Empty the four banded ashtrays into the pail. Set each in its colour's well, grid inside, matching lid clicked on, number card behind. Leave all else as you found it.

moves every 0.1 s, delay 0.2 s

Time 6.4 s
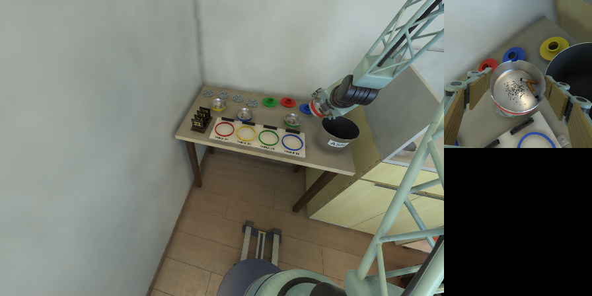C552 R632641424525571566548550428098e593473321

R544496475504519508500
R531498482502513506500
R516499491501508502500
hold
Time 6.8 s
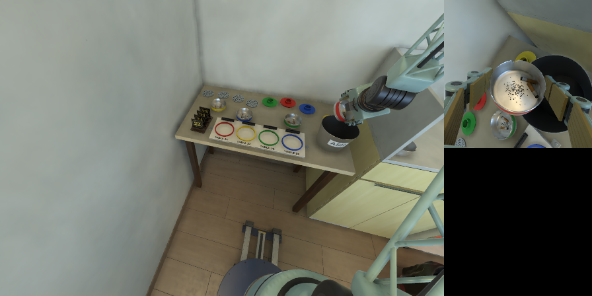C552 R652637412532571563518561423098e601471314

hold
hold
hold
R500501500504507506500
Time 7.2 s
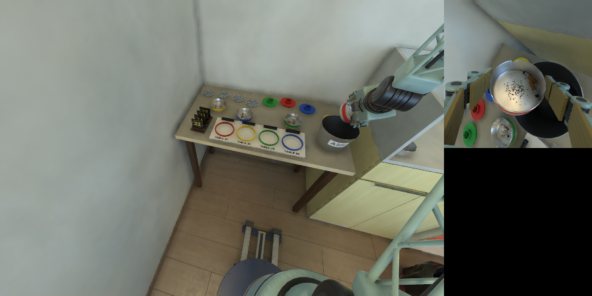C552 R655637411535571561514561422098e601471314

R500502499509514513500
R499503498514520517500
R498503498516524520500
R497504498518524521500
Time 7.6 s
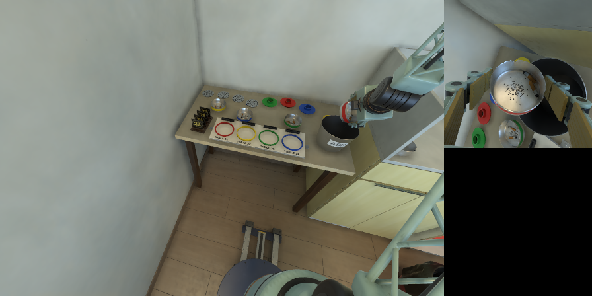C552 R655638410535570563494569427098e601471315

R498505498519524522500
R499505498521523522500
R499505499523522521500
R498506499524521520500
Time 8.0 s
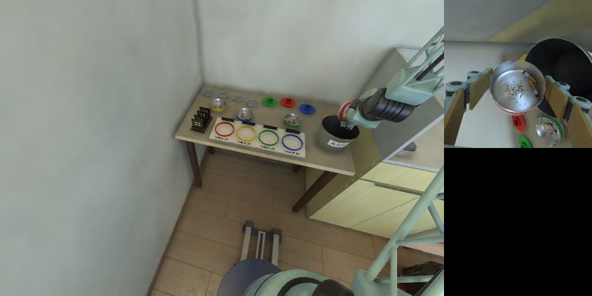C552 R654639409538563568447575460098e604475319

R498506500526518519500
R499507500527516517500
R499508501528512514500
R499507501527509511500
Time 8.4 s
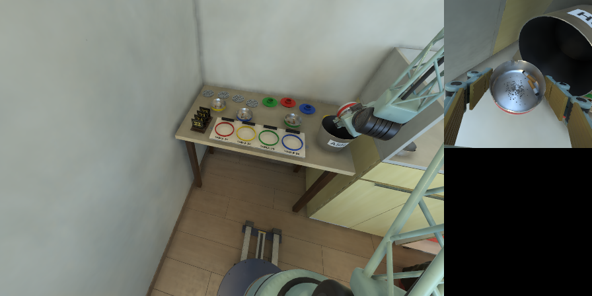C552 R653642409542549576420560506098e609486330

R499506501527507509500
R499506501525504506500
R499506501520502502500
R500503500512501500500
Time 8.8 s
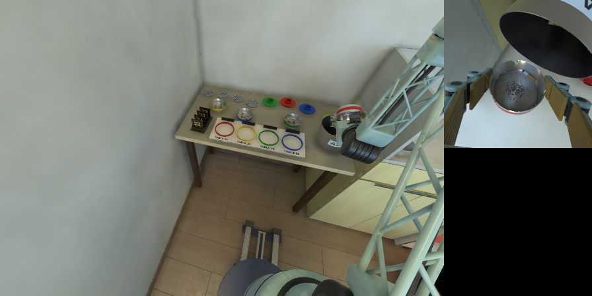C552 R653644409546526585414535536098e618507345

hold
hold
hold
hold
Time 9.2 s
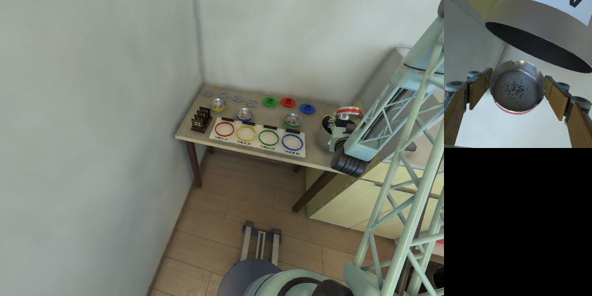C552 R652645409548514587414529542098e621516351

R496493501499499498500
R489486501496498495500
R472488503490494489500
R455495507484490482500
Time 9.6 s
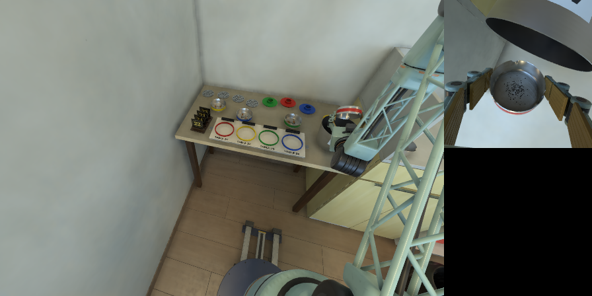C552 R650642409547515587415533540098e618513350

R445505509481487477500
R442511509481485475500
R441513509482483474500
R440512509482481474500
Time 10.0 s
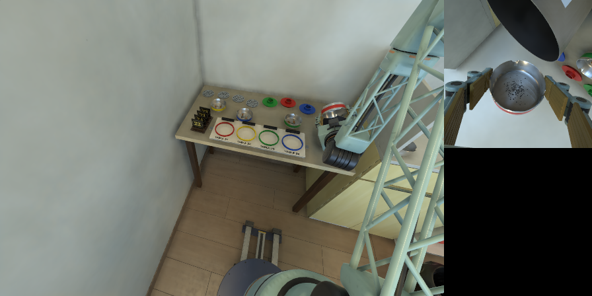C552 R628644413538524589427567512098e602506352

R441512509483481474500
R441512509484480474500
R441513509485479474500
R441513509485478474500
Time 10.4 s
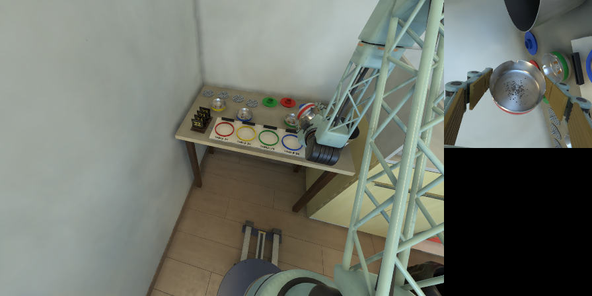C552 R602649417525534591463590477098e585503355

R441513509486477474500
R441512508487476473500
R441512508489475473500
R441513509489475474500
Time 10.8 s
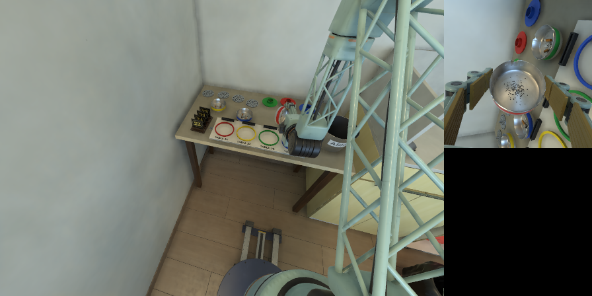C552 R576655421512544589514588454098e567499356

R442513509490474474500
R441512508491473474500
R441512508492473474500
R441512508493472474500
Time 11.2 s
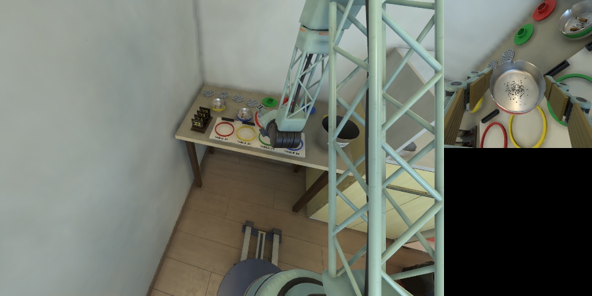C552 R550661424500554584565564459098e550497354

R442512508494471475500
R442512508495471476500
R442512508496471476500
R444512508497472477500
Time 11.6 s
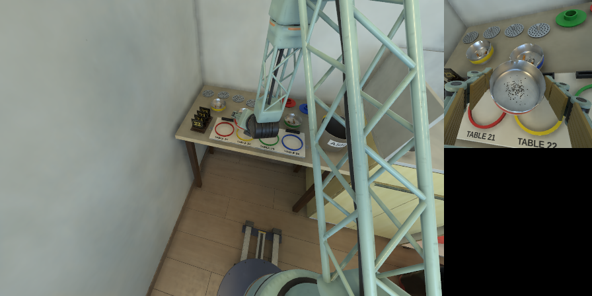C552 R524667428490564576595528489098e534495351

R457515506497477483500
R472518504498485490500
R488518502500492496500
R497516501
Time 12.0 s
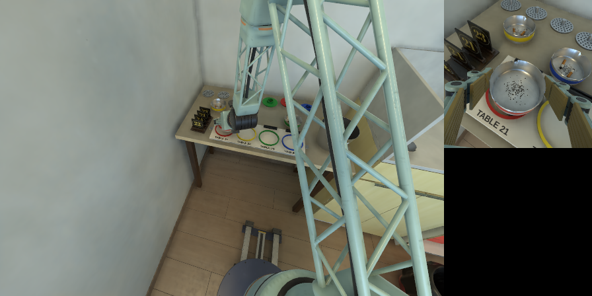C552 R504673431484571569598501521098e523498351

R502510500
R501506500
hold
hold
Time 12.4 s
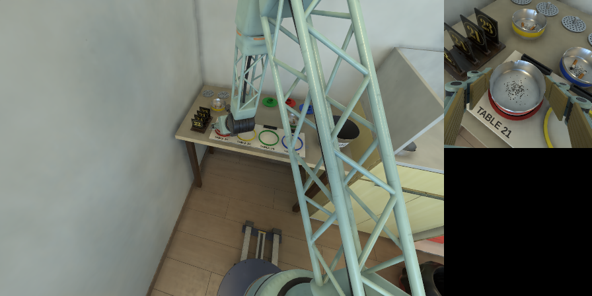C552 R504678431483570569597500524098e523502355

hold
R501501499
R501503499
R500503500
R500502500500500500511
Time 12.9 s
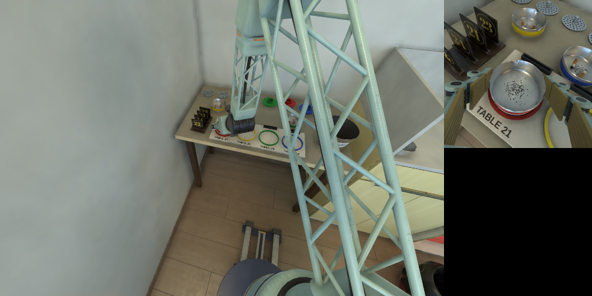C552 R504679431483570569597500524098e523503355

R500501500
hold
hold
R500498500
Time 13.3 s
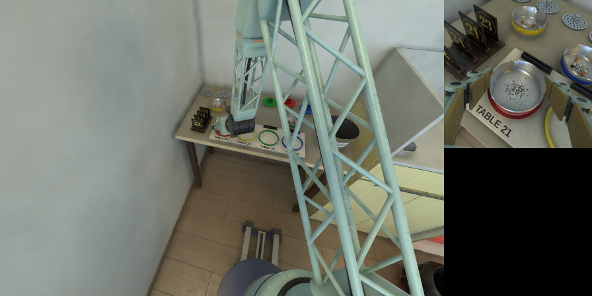C552 R504680431483570569597500524109e522503356

R500489500
R500478502
R498468511
R496465523
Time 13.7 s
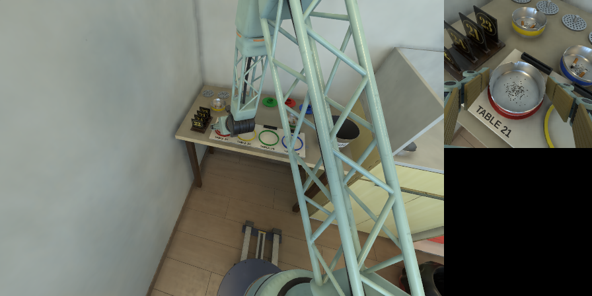C552 R504676431483570569597500524110e523499352

R493471539
R492482552499500500506
R490492559
R490496559501501500500
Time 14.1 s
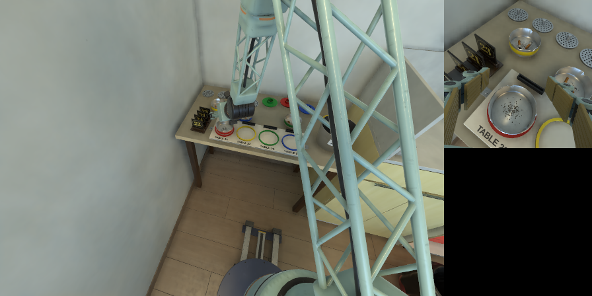C552 R502663444483571569597500524110e525493348

R490502556
R491509550
R495515534
R497518516
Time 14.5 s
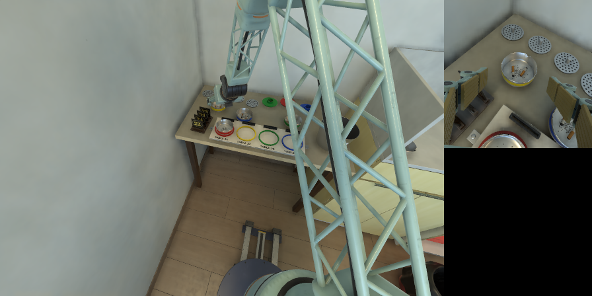C552 R497663469484572568597500523116e524502355

R499512505
hold
hold
hold
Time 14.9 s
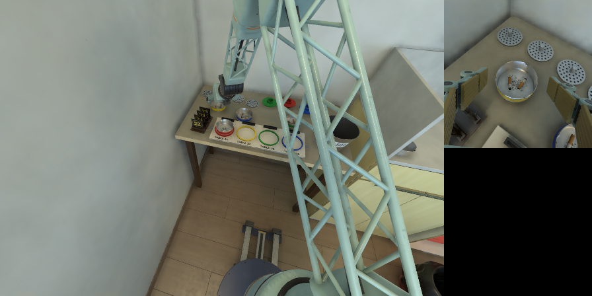C552 R496669476484571569597500523116e524507359

hold
hold
R498507506
R496515513
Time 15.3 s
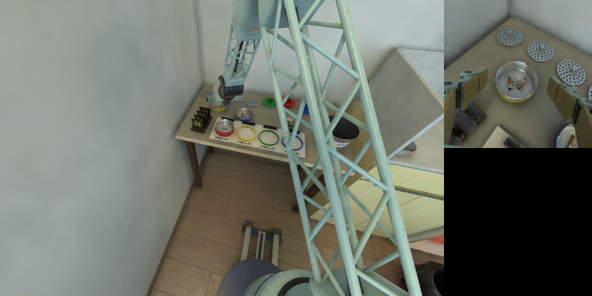C552 R496668476484570569597500523116e524507359

R495524520
R495527522
R496525516
R498519507
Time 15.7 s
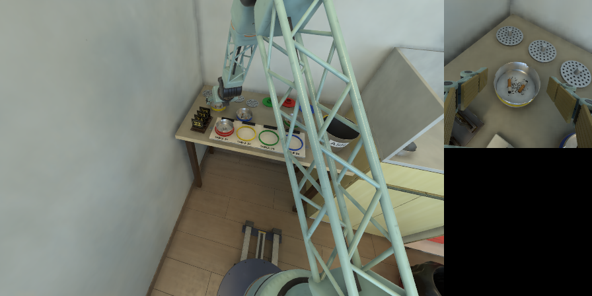C552 R495676483484571569597500523116e522517365

R500508501
hold
hold
R500500500500500500472
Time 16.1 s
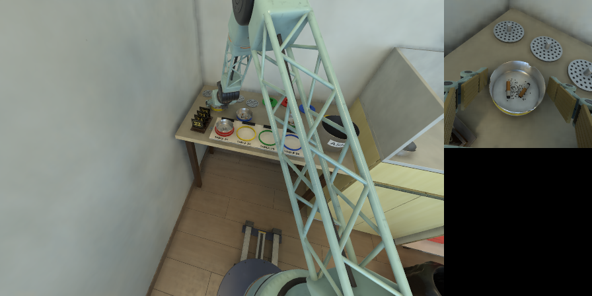C552 R494683486484571569597500523116e522522368

hold
hold
hold
hold
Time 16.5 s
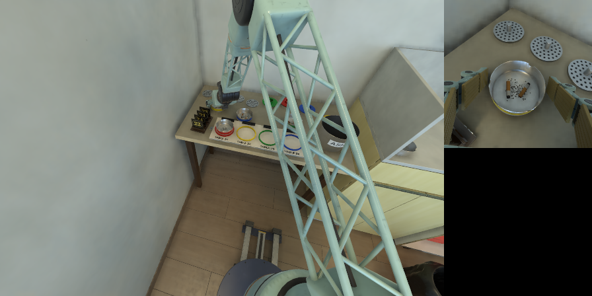C552 R494683486484570569597500523103e522522368

hold
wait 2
R501491499
R505481498499501500500
R520475490499505502500
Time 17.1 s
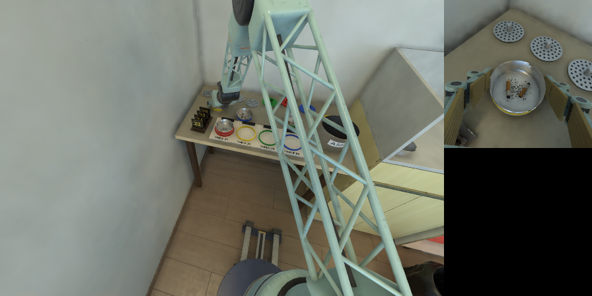C552 R494682486484570569597500523099e522521367

R537475484498509505500
R549478478499511507500
R553481476498512507500
R554482475498513507500
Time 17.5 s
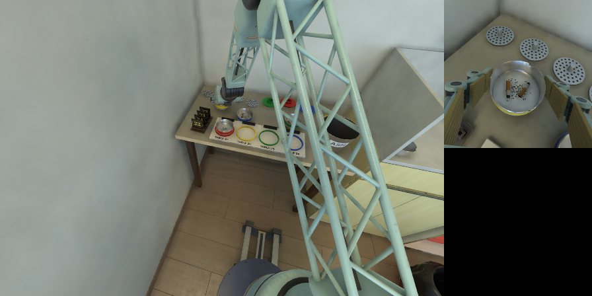C552 R505672481487570570599505513099e530509361

R555481475498514506500
R555481476498514506500
R555482476498514506500
R556482476498514507500
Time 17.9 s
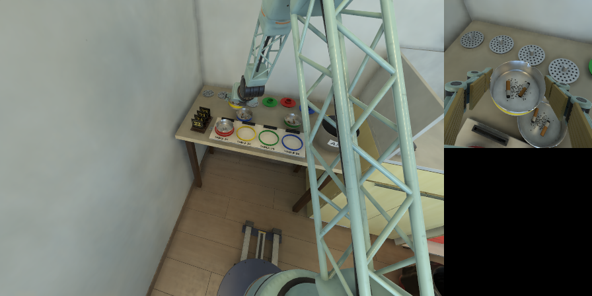C552 R529663469492570571598517494099e543498355

R555482475499515507500
R555483475499515506500
R555484476499515506500
R557485475499515506500
